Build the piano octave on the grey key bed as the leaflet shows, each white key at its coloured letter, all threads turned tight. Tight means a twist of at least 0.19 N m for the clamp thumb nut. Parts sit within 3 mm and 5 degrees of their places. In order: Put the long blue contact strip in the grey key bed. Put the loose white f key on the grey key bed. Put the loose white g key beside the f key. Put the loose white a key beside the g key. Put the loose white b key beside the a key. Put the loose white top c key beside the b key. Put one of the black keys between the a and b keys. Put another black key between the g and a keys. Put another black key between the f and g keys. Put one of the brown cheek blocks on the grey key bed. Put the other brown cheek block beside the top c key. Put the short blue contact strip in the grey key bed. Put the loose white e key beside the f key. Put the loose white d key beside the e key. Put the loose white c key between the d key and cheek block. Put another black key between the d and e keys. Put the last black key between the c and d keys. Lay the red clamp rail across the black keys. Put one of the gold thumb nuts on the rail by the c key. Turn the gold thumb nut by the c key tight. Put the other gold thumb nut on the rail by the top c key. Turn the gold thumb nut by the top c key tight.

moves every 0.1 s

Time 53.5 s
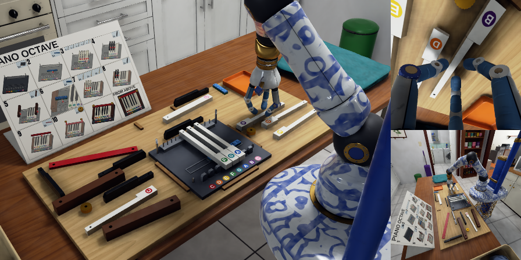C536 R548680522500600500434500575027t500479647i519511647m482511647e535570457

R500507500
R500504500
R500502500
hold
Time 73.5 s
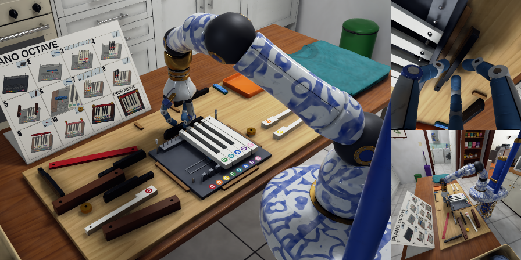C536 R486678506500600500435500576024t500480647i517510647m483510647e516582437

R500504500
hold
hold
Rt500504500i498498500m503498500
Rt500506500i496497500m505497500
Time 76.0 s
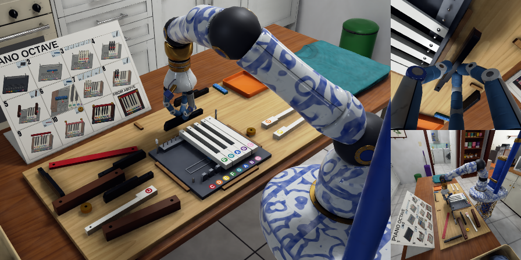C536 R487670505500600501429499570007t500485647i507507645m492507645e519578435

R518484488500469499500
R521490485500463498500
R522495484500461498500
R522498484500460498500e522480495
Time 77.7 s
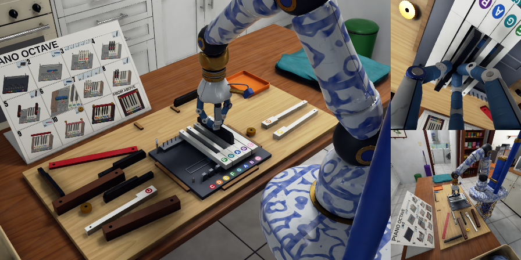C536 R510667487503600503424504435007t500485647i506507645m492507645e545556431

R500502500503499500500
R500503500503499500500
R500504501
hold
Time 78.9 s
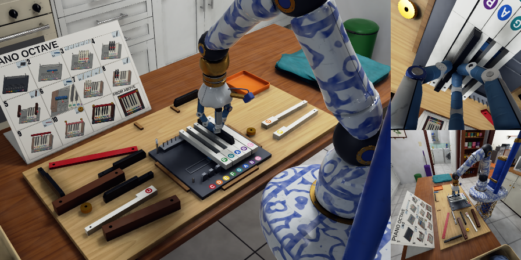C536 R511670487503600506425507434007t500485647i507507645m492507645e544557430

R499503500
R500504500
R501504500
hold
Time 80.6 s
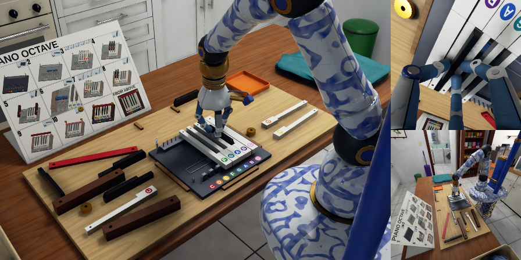C536 R511672487503600506425507434020t500481647i514509646m485509646e543557431

hold
R499500500
Ri501500500m499500500
hold
hold
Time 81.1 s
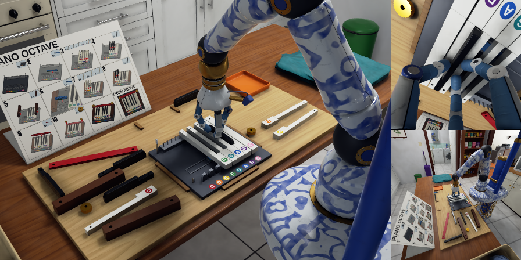C536 R510672487503600506425507434021t500481647i516509646m484510646e542557431

R500495501500501500500
R499490504500503500500
R496486511499508501500
R493485520499515501500t500499500i501501500m499500500
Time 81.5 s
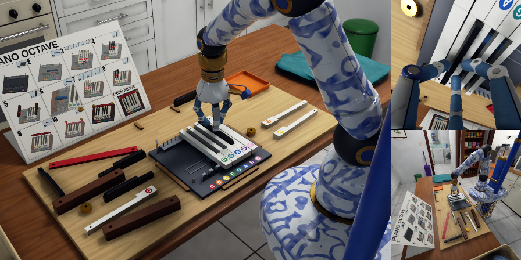C536 R509667491503600505419506441021t500481647i516509646m484510646e543557431

R490488530500523501500e482512507
R486491538500528502500e474518512
R484493544500533503500e471523520
R483496549500536503500
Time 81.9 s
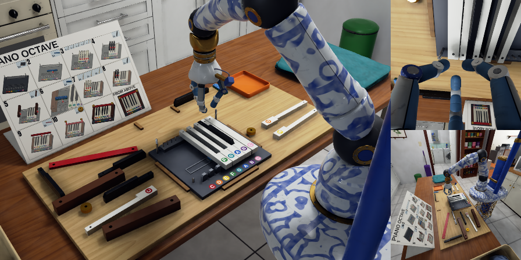C536 R504664506503600504403504476023t500480647i517510646m483510646e533564437

R483499550499537503500
R482501551499537502500
R482502551500538502500
R483505550500537502500
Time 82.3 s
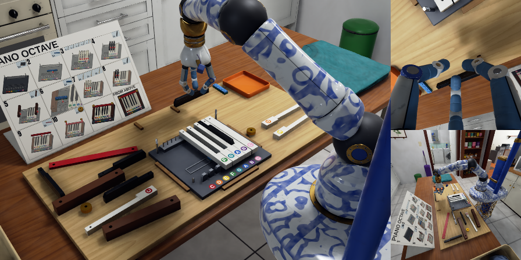C536 R496664531502600501408502539023t500480647i517510646m483510646e523580454

R484508546500533502500
R486511540500529502500
R489514531500523502500
R493516522500516502500
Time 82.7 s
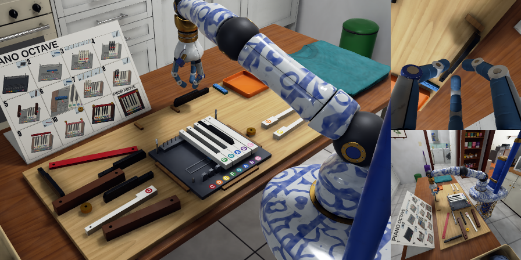C536 R492670547502600499430502572023t500480647i517510646m483510646e523598472

R496514512501509502500
R498510505
R499505502501501501500
R500502501
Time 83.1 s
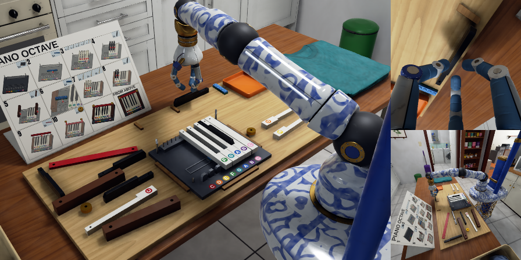C536 R491674549500600499435500576023t500480647i517510646m483510646e524602475

R500500500
hold
R500500500
R500505500e497504499
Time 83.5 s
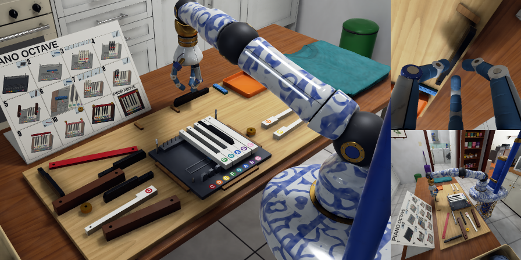C536 R491674549500600500435500576023t500480647i517510646m483510646e523602475

R500510500e496507499
R500511500
R500509500
R500506499
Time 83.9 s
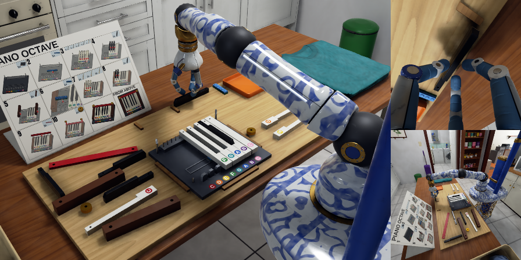C536 R491679549500600500435500576023t500480647i517510646m483510646e522604475

R500504500
hold
hold
Rt500503500i498499500m502499500
Rt500505500i496498500m504498500
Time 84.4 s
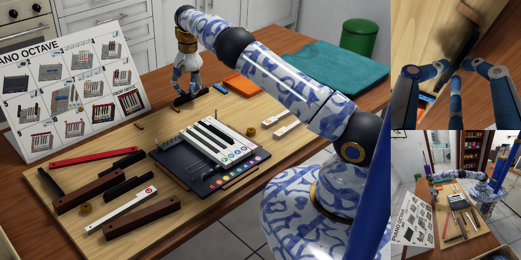C536 R491679549500600500435500576023t500481647i517510646m483510646e522605475

R500500500t500505500
Rt500505500i496497500m504498500
Rt500500499i496497500m500499500
Rt500500499i496497500
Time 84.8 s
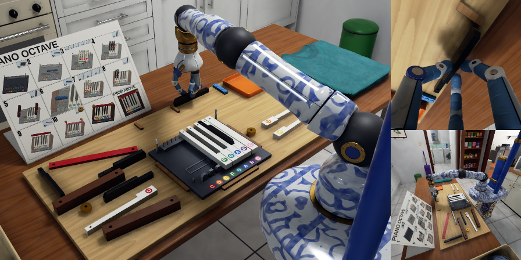C536 R491679549500600500435500576016t500484647i513508647m486508647e522605475

Ri495496500m499500500
Ri495496500
Rt500501500i494496499
Ri497498498m501499499
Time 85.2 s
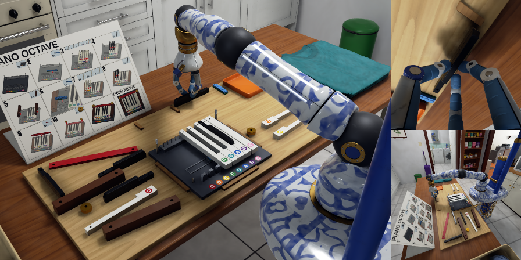C536 R491679549500600500435500576015t500483647i510507648m486508647e522605475

Rt500505498i494496496m506497498
Rt500508496i493494495m509495496
hold
Rt500507497i493494495
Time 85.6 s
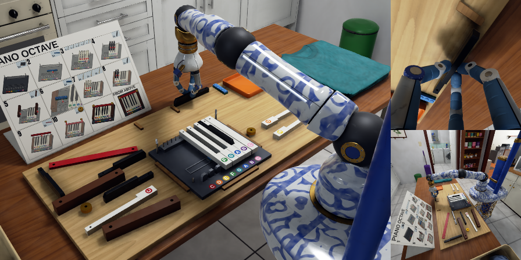C536 R491679549500600500435500576009t500484646i507506646m491506645e522605475

Rm503497498
hold
Ri494494496
R500499500
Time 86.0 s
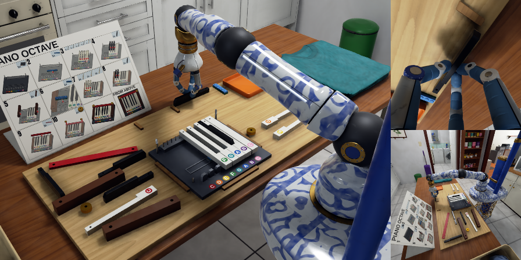C536 R491679549500600500435500576008t500484647i506506646m491506645e522605475

R500495499
R501490498500498500500
R502484493500495499500i495493497m502497499
R503478487500491499500
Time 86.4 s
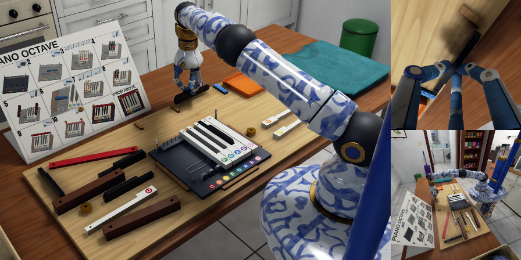C536 R491676548500600500433500574008t500484647i506506646m491506645e522602473

R506476476500484499500
R509477464500476499500
R512481454500469499500e501457455
R514485447500464498500
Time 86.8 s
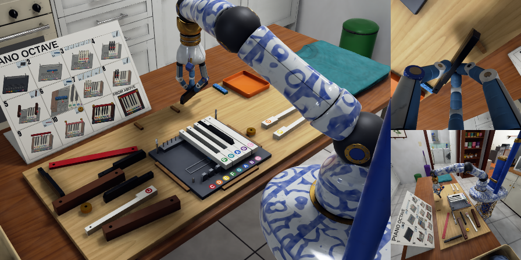C536 R494666533500600501411500546008t500483647i506506646m491506645e521585458

R515489443500461497500
R515493442500460497500
R515496442499460497500
R515498443499461496500e527470467
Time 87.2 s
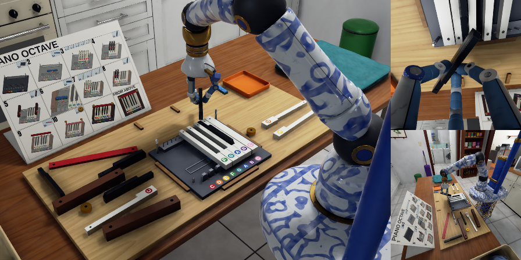C536 R500662508502600503401502488008t500483647i506506646m491506645e530567439

R514501447499463496500i496493496m501497498e527476471
R512503452499467497500e526481479
R510506462499474497500
R507509472499480498500
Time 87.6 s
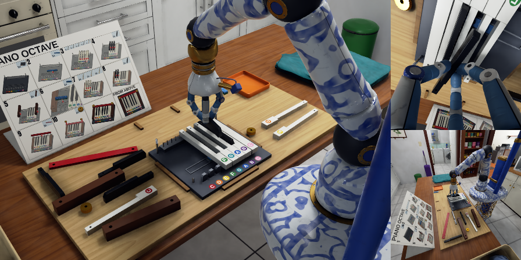C536 R504663489504600504416505446008t500483647i506506646m491506644e542558428

R504511482499488498500
R502510492499495499500i495495497m503498499
R500506497
hold
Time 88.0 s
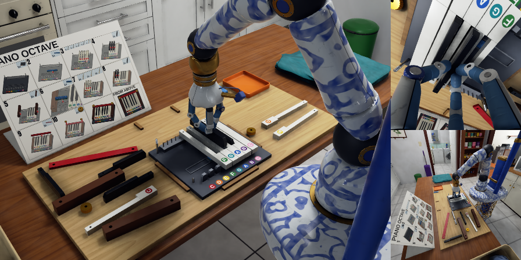C536 R505668482505600503425506434007t500483647i505506645m491506644e542557427

hold
hold
hold
R501501501500499500500
R501503501500499501500
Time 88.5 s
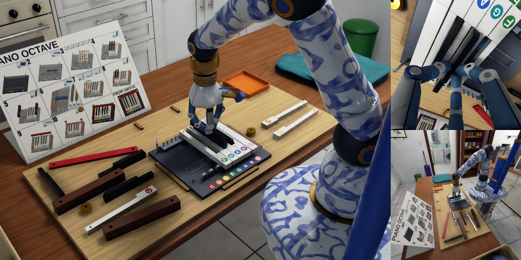C536 R505668482505600503426506433007t500483647i505506646m491506645e542557428

R500504501
R500504500
R499503500
hold
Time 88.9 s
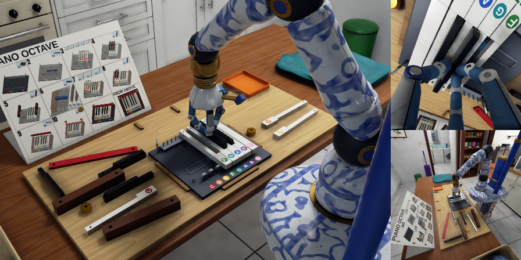C536 R505670483504600503426505433007t500483647i505506646m491506645e542558428

hold
R500500499
R501500499
R502501500
R501503501i496494497m504497498
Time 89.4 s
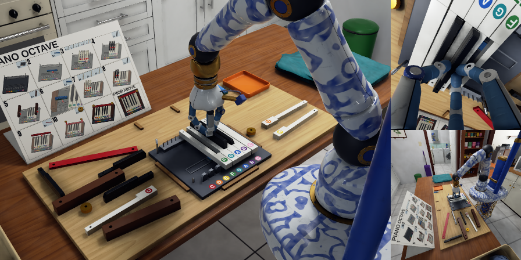C536 R506670483504600503426505433007t500483647i505506646m491506645e542558428

R500504500
R499505500
R500505500
hold
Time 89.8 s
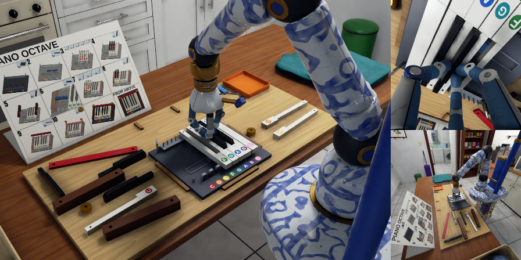C536 R505672483504600503426505433007t500483647i505505646m491506645e540558429

hold
hold
Rt500503499i498497498m502498499
Rt500501500i499500500m501500500
Rt500499500i501501500m499501500
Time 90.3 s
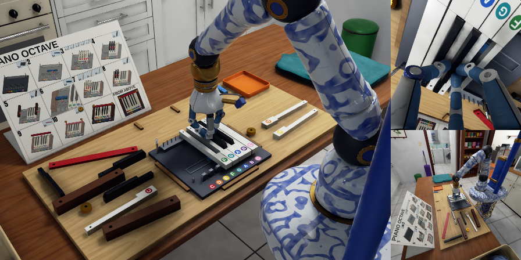C536 R505672483504600503426505433008t500483647i505506646m491506645e540558429

Rt500498500i502501500m498501500
Ri502501500m498501500
Rt500497500i503501500m497501500
Rt500498499i504502500
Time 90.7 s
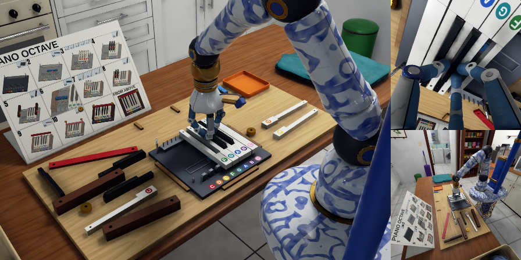C536 R505672483504600503426505433012t500480647i507507646m489507645e540558429

Rt500499499i506502500m497501500
Rm498501501
hold
Rt500501501i503501501m499501501
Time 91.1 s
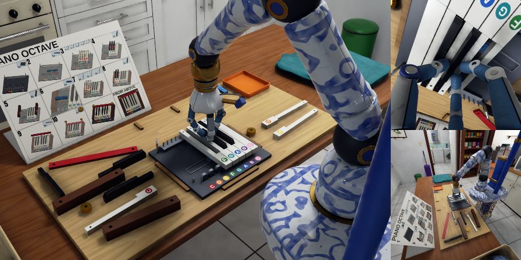C536 R505672483504600503426505433018t500480646i512509646m487508645e540558429

Ri503501501m498501501
Rt500502500
Ri502500500
hold
Rm499500500
Ri501500500
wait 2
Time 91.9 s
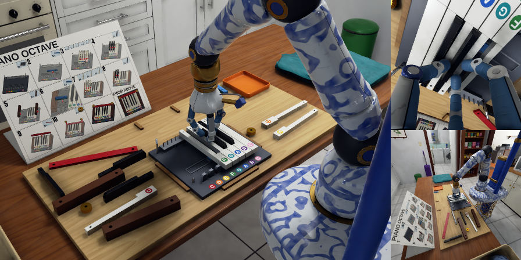C536 R505672483504600503426505433021t500481646i516509646m484509646e540558429

R499494500500501500500
R497489498500503500500
R489488490500510501500
R479490482500519501500t500499500i501500500m499501500
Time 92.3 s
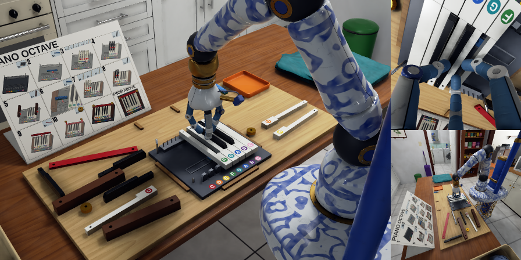C536 R503668481503600503421505439021t500481646i516510647m484509646e542557427

R469494475500528501500e486508479
R462497469500535501500e481512475
R456499464500540502500e479516473
R454500462500542502500m499500500e478519472
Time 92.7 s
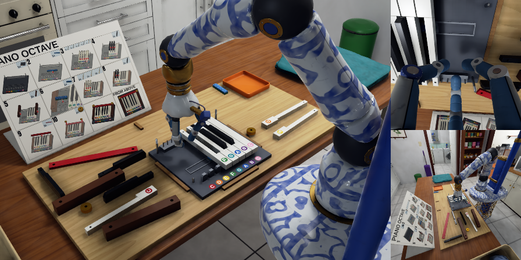C536 R487667468503600502401503485023t500481646i517510647m483510646e534562417

R452501460499543502500e478523471
R452501461499544502500e478525472
R456503465499540502500e480525477
R461506468499536502500e482525481
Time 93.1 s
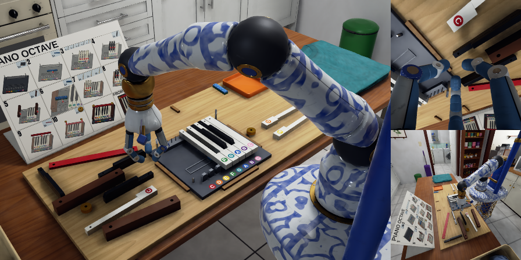C536 R468667454502600501409502541023t500481646i517510647m483510646e523573405

R469509474499529502500
R477511481499521502500
R485512489500513501500
R493511496500507501500
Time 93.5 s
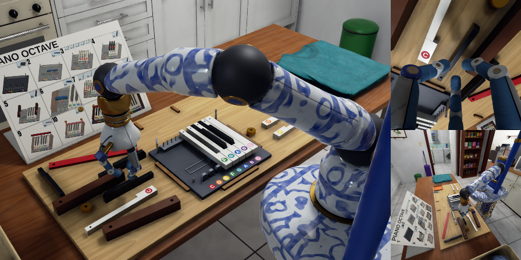C536 R454672443501600500433501574023t500481646i517510647m483510646e518582400

R498506499
hold
hold
R500505500
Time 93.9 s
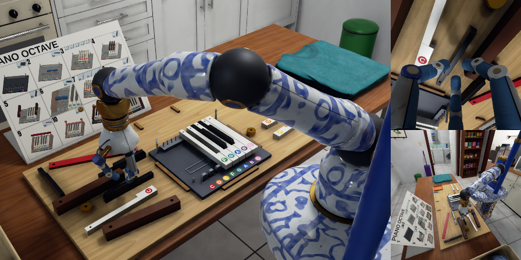C536 R454674443500600500435500576023t500481646i517510647m483510646e517583400

R500510501
R500511501
R500509500
R500506500
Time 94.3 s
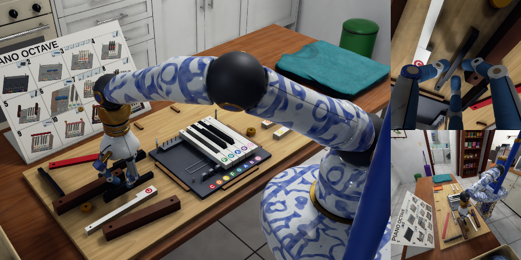C536 R454678443500600500435500576023t500481646i517510647m483510646e516584400

R500504500500499500500
hold
hold
Rt500502500i498499500m502499500
Rt500505500i496498500m504498500
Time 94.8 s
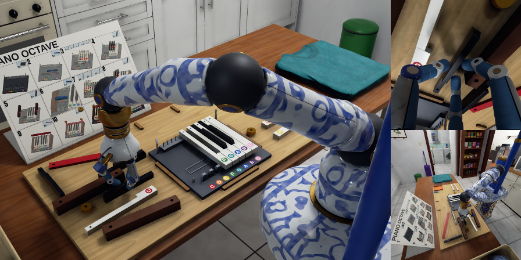C536 R454679443500600500434500575023t500481646i517509647m483510646e515585401

Ri496498500
Rt500505500i495498500m504498500
Rt500499500i495497500m504498500
Ri495497500m500499500
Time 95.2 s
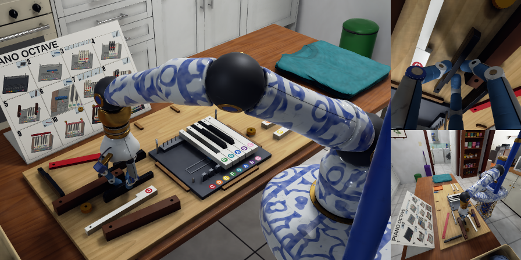C536 R454679443500600500434500575015t500484647i513508647m486508647e516585401

Ri495496499
Ri494496499m499500500
Ri494496499
hold
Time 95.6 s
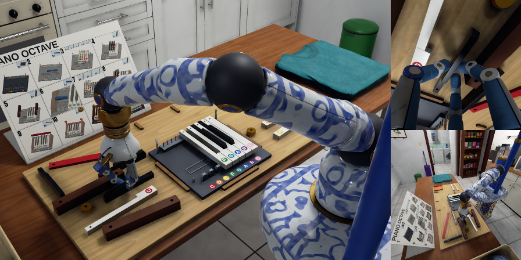C536 R454679443500600500434500575014t500482647i509506648m486508647e516585401

Rt500503499i497497498m503499499
Rt500507497i493495495m507496496
Rt500508497i492494494m508495496
hold
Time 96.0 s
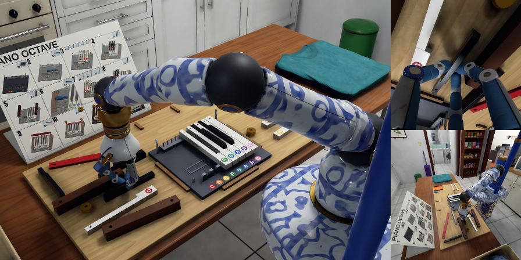C536 R454679443500600500434500575008t500483647i505506646m491506645e516585401

Rt500507497m504498499
Ri495494496m503498499
hold
hold
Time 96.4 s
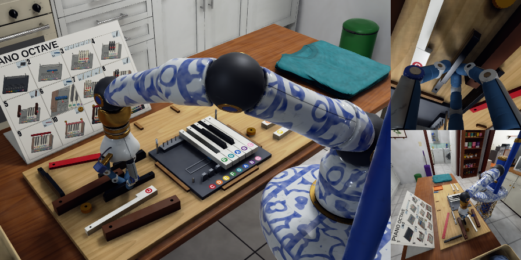C536 R454679443500600500434500575007t500483647i505506646m491506645e516585401

R501495501
R502490502500498500500
R507483505500493500500
R513478510500487500500e511484503
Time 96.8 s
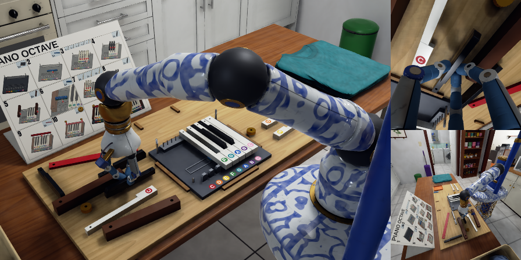C536 R454676444500600500432500573007t500483647i505506646m491506645e517582401

R522478518501478499500i495493496
R530482524501470498500
R539486531501462498500
R544489535501456497500
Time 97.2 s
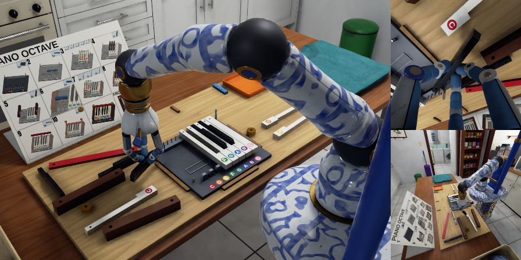C536 R466668452501600501410500543007t500483647i505506646m491505645e526571407

R546492536501453497500e522476524
R545496536500453496500
R543498534500457496500
R538500531500462496500t500507497i496492496m503497498
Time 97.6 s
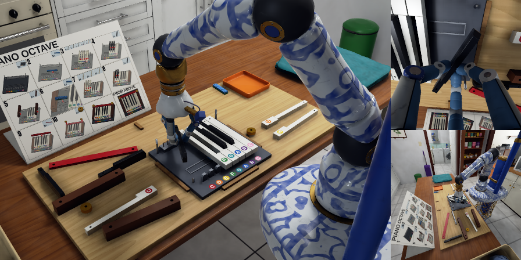C536 R488665469504600503405504468007t500483647i505505646m491505645e536561418

R531502525501468497500
R524504520501475498500
R516506513500484498500
R509507507500491498500
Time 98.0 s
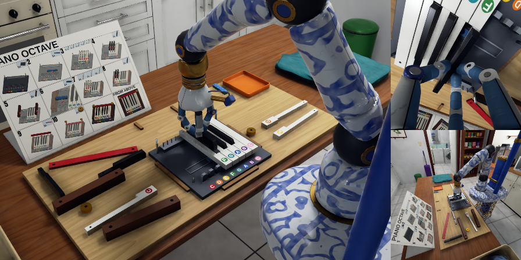C536 R499666477505600505424507436007t500483647i506505646m491505645e541557424

hold
hold
R500500500
hold
Rm502497499
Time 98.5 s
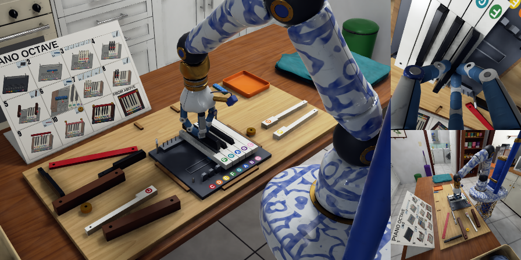C536 R500668478506600505427508432007t500483647i506505646m491505645e541558425

R500502501500501501500
R500504501500502501500
R500505501500502501500
R500505500
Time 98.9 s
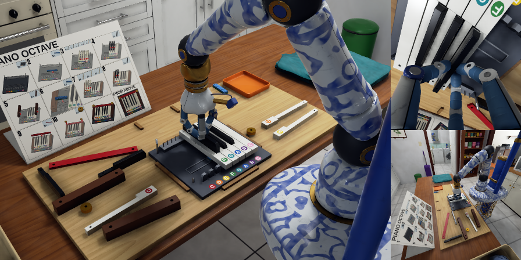C536 R500669478505600505425507434007t500483647i506505646m491505645e540558425

R500503500e496503497
R499501501e496502497
R499501500
R501501499
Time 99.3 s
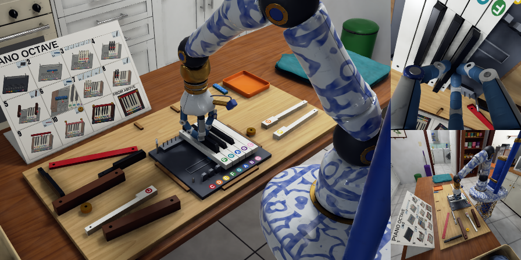C536 R500670478505600505425507434007t500483647i506505646m491505645e539559425

hold
R502500501
R501501501
R500503500
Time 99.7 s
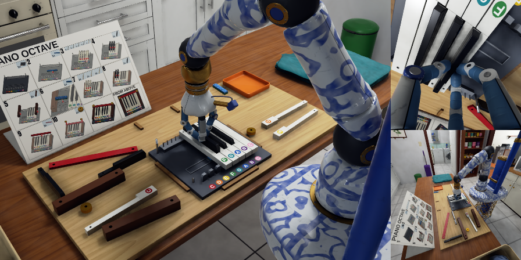C536 R500671478505600505425507434007t500483647i506505646m491505645e539559425

R499505500
R500505500
R500503500
hold
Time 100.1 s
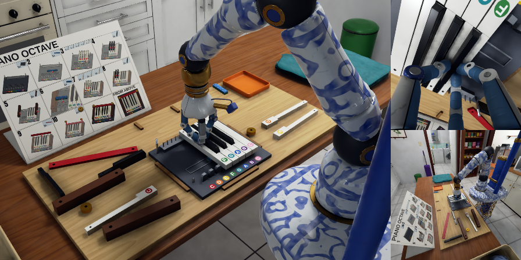C536 R500673478505600505425507434007t500483647i506505646m491505645e538560425

Rt501508497m501497499
hold
Rt500507497i496494497m501498499
Rt500503499i499497499m500499500
